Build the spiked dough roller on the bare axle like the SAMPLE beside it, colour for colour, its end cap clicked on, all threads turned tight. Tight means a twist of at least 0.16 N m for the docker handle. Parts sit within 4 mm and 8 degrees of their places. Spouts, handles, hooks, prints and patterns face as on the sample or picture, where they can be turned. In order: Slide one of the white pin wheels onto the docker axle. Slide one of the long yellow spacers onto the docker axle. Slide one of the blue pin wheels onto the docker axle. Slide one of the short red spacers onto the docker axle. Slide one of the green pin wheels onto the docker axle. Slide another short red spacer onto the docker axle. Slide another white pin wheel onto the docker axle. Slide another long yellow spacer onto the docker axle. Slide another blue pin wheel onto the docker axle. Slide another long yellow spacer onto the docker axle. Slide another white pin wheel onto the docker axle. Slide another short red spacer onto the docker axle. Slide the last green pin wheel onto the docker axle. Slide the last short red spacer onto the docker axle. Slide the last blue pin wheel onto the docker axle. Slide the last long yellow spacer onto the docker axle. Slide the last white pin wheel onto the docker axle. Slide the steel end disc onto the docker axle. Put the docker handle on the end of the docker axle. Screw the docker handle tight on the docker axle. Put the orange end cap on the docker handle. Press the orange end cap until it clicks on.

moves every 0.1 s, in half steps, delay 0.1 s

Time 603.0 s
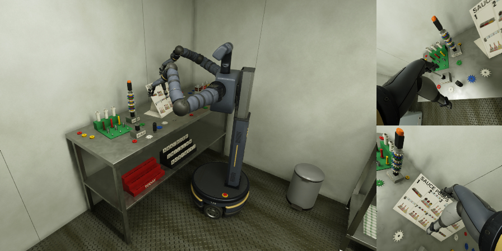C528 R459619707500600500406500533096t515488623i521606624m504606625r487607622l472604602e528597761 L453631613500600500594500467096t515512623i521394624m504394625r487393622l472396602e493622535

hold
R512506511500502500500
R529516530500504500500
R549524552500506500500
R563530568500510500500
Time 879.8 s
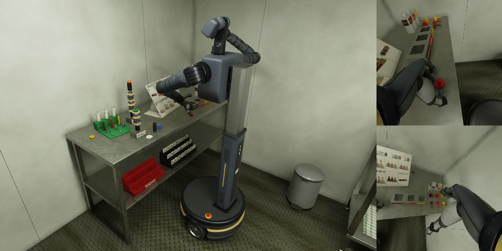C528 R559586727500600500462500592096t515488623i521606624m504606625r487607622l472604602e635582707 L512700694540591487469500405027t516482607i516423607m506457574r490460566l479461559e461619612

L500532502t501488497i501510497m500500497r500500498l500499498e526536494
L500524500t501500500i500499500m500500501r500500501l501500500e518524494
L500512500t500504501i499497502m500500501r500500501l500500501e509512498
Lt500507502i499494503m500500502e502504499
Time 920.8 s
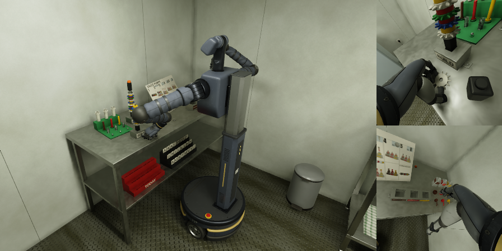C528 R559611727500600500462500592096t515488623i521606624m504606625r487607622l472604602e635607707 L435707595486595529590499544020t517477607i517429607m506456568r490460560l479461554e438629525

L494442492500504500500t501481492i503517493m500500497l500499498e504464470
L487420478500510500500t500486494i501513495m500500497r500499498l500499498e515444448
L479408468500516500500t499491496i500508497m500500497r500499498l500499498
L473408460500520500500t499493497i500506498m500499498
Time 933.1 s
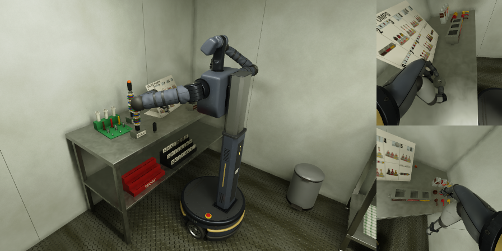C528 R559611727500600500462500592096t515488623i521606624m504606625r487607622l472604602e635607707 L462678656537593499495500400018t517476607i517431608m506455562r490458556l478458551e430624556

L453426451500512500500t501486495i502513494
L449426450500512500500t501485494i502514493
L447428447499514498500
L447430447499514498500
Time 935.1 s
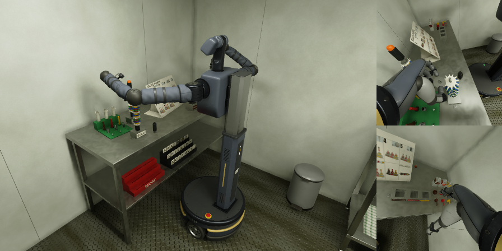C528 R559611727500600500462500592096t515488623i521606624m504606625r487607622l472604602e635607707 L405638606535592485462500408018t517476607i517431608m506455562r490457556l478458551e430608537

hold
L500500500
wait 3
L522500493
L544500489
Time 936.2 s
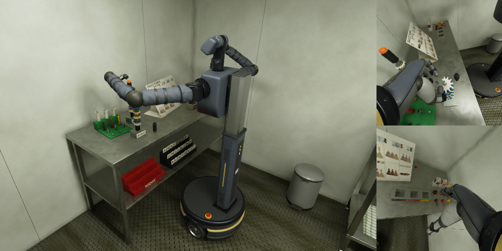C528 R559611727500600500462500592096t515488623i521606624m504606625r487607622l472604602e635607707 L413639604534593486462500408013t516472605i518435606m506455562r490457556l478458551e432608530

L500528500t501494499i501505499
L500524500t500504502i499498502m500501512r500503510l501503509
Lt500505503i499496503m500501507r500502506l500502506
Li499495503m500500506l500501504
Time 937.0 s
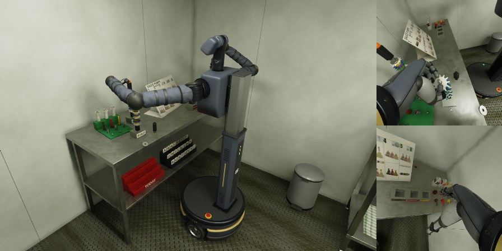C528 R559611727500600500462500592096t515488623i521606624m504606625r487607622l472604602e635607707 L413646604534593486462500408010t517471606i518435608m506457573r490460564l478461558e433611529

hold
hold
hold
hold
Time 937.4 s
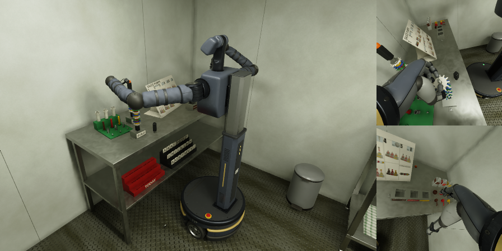C528 R559611727500600500462500592096t515488623i521606624m504606625r487607622l472604602e635607707 L413646604534593486462500408010t517471606i518435608m506456574r490460566l478461560e433611529

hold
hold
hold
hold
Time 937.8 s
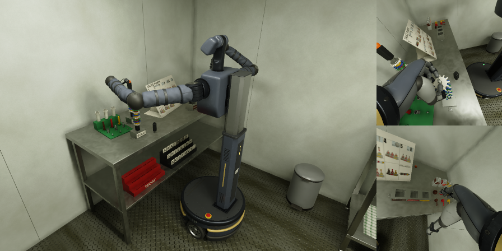C528 R559611727500600500462500592096t515488623i521606624m504606625r487607622l472604602e635607707 L413646604534593486462500408010t517471606i518435608m506456574r490460566l478461560e433611529

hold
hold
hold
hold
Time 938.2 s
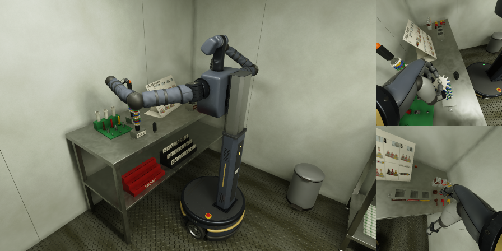C528 R559611727500600500462500592096t515488623i521606624m504606625r487607622l472604602e635607707 L413646604534593486462500408010t517471606i518435608m506456574r490460566l478461560e433611529

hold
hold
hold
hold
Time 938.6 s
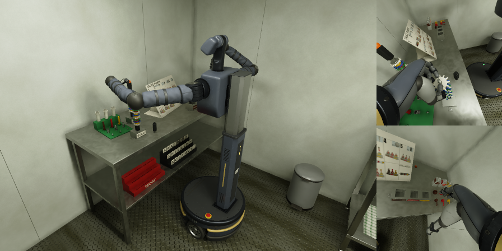C528 R559611727500600500462500592096t515488623i521606624m504606625r487607622l472604602e635607707 L413646604534593486462500408010t517471606i518435608m506456574r490460566l478461560e433611529

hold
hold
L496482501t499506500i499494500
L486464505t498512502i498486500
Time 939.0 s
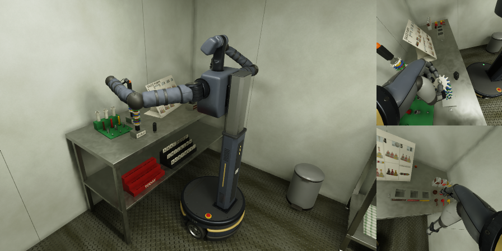C528 R559611727500600500462500592096t515488623i521606624m504606625r487607622l472604602e635607707 L413646604534593486462500408010t517471606i518435608m506456574r490460566l478461560e433611529

L465466516t498512502
L447478522t498508500
L446482509500498500500t500504499
L458484485500496502500
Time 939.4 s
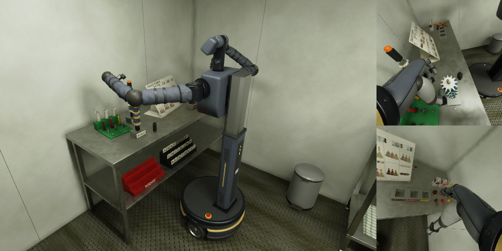C528 R559611727500600500462500592096t515488623i521606624m504606625r487607622l472604602e635607707 L406639607535593486462500408029t515483608i516422608m506456574r490460566l478461560e430609537

L473486446501494504500
L486490410503492505500
L496502394503488505500e527496412
L503512391500486506500
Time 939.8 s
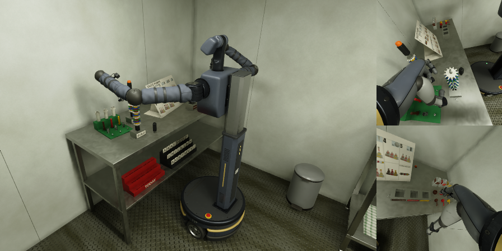C528 R559611727500600500462500592096t515488623i521606624m504606625r487607622l472604602e635607707 L399636597533594489466500406031t516485607i516421608m506456574r490460566l478461560e432607533

L506518394500486506500
L510524395502484507500
L514528396502484509500
L518532397500484508500
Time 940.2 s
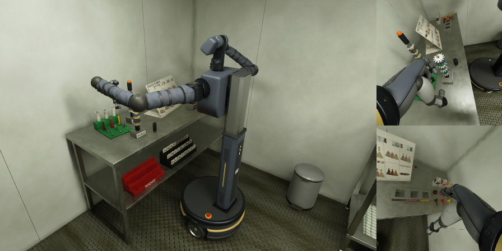C528 R559611727500600500462500592096t515488623i521606624m504606625r487607622l472604602e635607707 L400640573529595493477500403031t516485607i516421608m506456574r490460566l478461560e442608512

L517536399502482509500
L519538402502480509500
L521538402500480508500
L521540402500482508500
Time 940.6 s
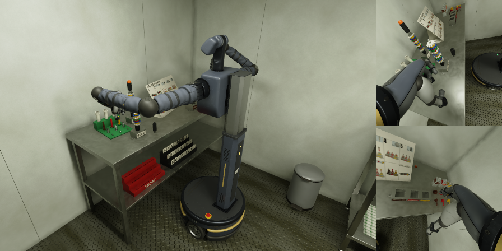C528 R559611727500600500462500592096t515488623i521606624m504606625r487607622l472604602e635607707 L404648551523597498491500400031t516485607i516421608m506456574r490460566l478461560e457605494

L522544405499482510500e571486454
L524546405499480510500
L526546406500480508500
L528548406498482508500
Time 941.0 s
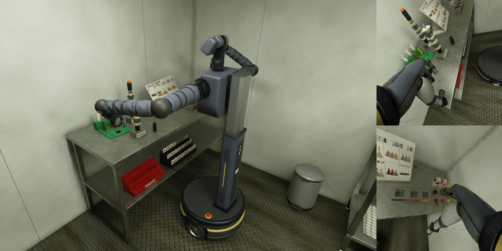C528 R559611727500600500462500592096t515488623i521606624m504606625r487607622l472604602e635607707 L408658529516599501506500400031t516485607i516421608m506456574r490460566l478461560e473601484

L529548410498482510500
L529550410498482510500
L531550411498482508500
L533550411498484508500
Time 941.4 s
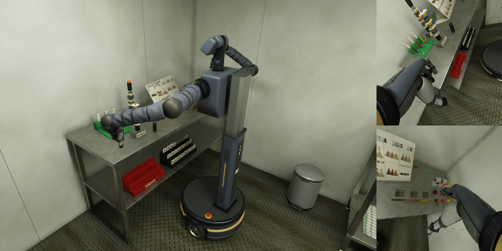C528 R559611727500600500462500592096t515488623i521606624m504606625r487607622l472604602e635607707 L414669508509600502520500402031t516485607i516421608m506456574r490460566l478461560e486599479

L537552412498486508500
L538554415498486508500
L540554417497488505500
L541550422497490503500
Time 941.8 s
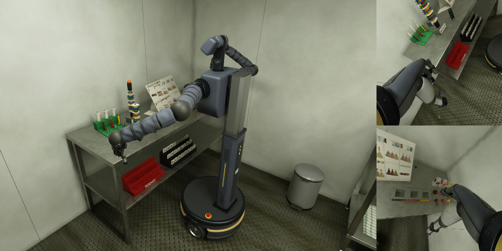C528 R559611727500600500462500592096t515488623i521606624m504606625r487607622l472604602e635607707 L422681489503600502532501405031t516485607i516421608m506456574r490460566l478461560e495601476

L534538440497492503500
Re498500500 L524526461497494503500e521524497
L514516479e515526498
L507508487e506516500
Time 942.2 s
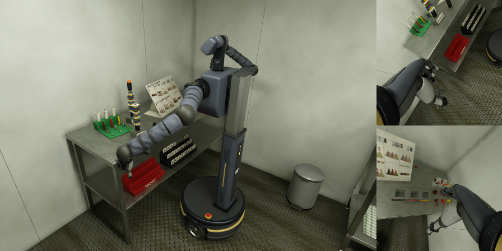C528 R559611727500600500462500592096t515488623i521606624m504606625r487607622l472604602e635607707 L429689475500600500538500407031t516485607i516421608m506456574r490460566l478461560e500606475

Le502506500
L500500500
hold
hold
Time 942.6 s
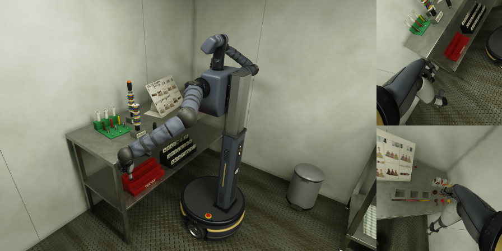C528 R559611727500600500462500592096t515488623i521606624m504606625r487607622l472604602e636606707 L430691474500600500538500408031t516485607i516421608m506456574r490460566l478461560e501609475

hold
hold
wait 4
L492490490500486500500
L486480476500472500500
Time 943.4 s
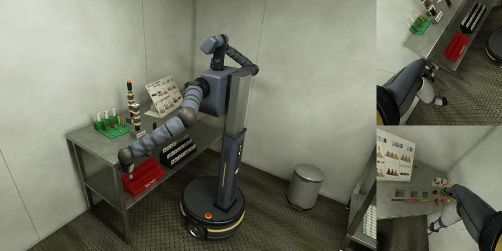C528 R559611727500600500462500592096t515488623i521606624m504606625r487607622l472604602e636606707 L430691474500600500538500407031t516485607i516421608m506456574r490460566l478461560e501609475

L479472462500462500500
L475470452500454500500
L476470447500450500500
L479470443500450500500e515498500
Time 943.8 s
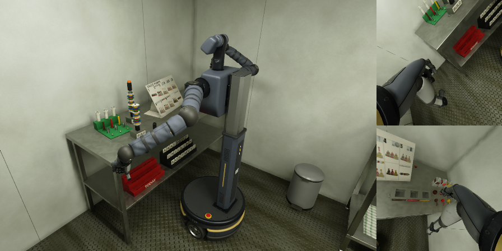C528 R559611727500600500462500592096t515488623i521606624m504606625r487607622l472604602e636606707 L426685466500600500562500422031t516485607i516421608m506456574r490460566l478461560e503607475

L482474442500450502500
L487480439500450502500
L492486436500450500500
L494490434498450500500
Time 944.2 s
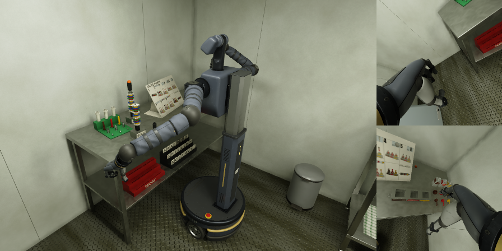C528 R559611727500600500462500592096t515488623i521606624m504606625r487607622l472604602e636607707 L422679453500600500587500451031t516485607i516421608m506456574r490460566l478461560e505606475

L496496435498450500500
L496500435500450500500
L498502435500450502500e494502499
L498504434498450501500
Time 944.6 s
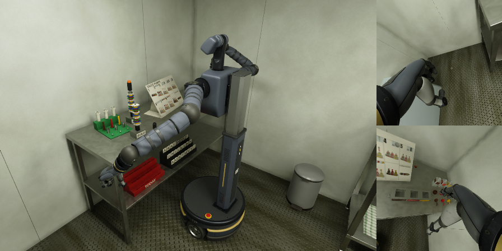C528 R559611727500600500462500592096t515488623i521606624m504606625r487607622l472604602e636607707 L421678438501600501599500488031t516485607i516421608m506456574r490460566l478461560e504604475

L498508435498450500500
L497510439500452500500
L495506453500464500500
L498504468498476500500
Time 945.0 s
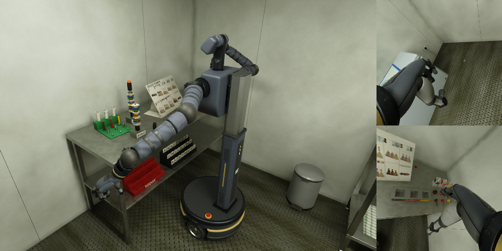C528 R559611727500600500462500592096t515488623i521606624m504606625r487607622l472604602e636606707 L420680424500600501597500526031t516485607i516421608m506456574r490460566l478461560e500603475

L501502482498486500500
L500500492500492500500
L499500498
hold
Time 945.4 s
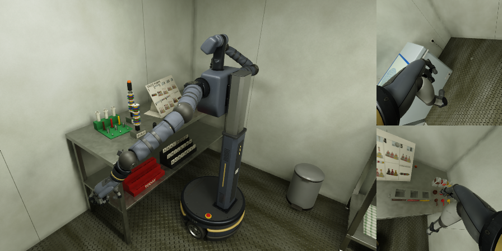C528 R559611727500600500462500592096t515488623i521606624m504606625r487607622l472604602e636606707 L420680419500600501592500538031t516485607i516421608m506456574r490460566l478461560e497603476

L500502500
hold
hold
hold
